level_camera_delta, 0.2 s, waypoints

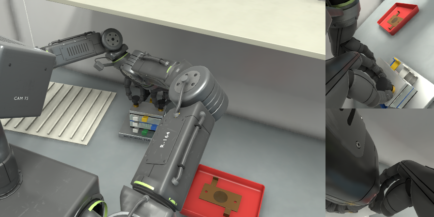R 21 650 854, 1 100 0, 78 -1 62, 20, tips 11 22 104, 21 55 106, 5 55 105, -9 35 47, -18 35 43. L -61 650 872, 0 100 0, -92 0 40, 21, tips 15 -22 105, 20 -56 105, 6 -56 105, -8 -35 48, -18 -34 43. Base. Camera 1575, 2 62 78, 100 -4 0

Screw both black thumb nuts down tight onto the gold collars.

R500500500499494501499t500499500i500501500m500501500r501500500l500499501 L501500502500493500499t500501500i500499500m500499500r500501500l500500500 B500500500
